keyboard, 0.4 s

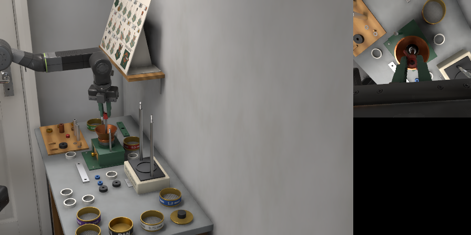R -271 780 1732, 2 99 17, 99 0 -14, 18. Base. Camera 989, 1 42 91, 100 -2 0

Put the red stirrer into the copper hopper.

> f26 x18
